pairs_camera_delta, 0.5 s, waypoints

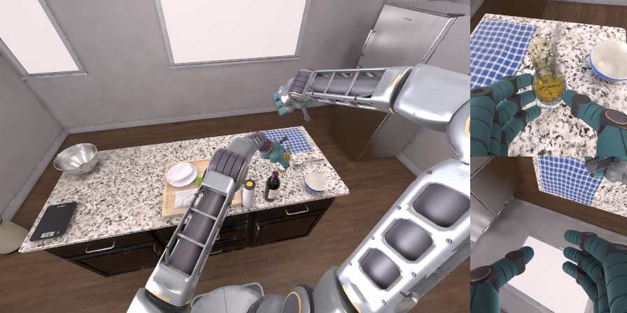R 294 -290 938, 21 -17 96, -89 37 26, 60, tips 0 -45 232, 37 43 234, 0 43 234, -37 43 234. L 315 14 1241, 57 28 77, 42 71 -57, 53, tips 0 43 232, 37 -41 235, 0 -38 234, -37 -28 232. Camera 1972, 0 -69 -72

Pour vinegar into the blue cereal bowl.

R: position x=+0 y=+0 z=+0 grip=+1 thumb thumb_x=+0 thumb_y=+0 thumb_z=+0 index index_x=+0 index_y=+1 index_z=+0 middle middle_x=+0 middle_y=+0 middle_z=+0 ring ring_x=+0 ring_y=+0 ring_z=+0 | L: position x=+0 y=+8 z=+9 rotation rx=+0.2 ry=+0.2 rz=-0.2 grip=-15 thumb thumb_x=+0 thumb_y=-19 thumb_z=-5 index index_x=+0 index_y=+16 index_z=-4 middle middle_x=+0 middle_y=+9 middle_z=-2 ring ring_x=+0 ring_y=+0 ring_z=+0
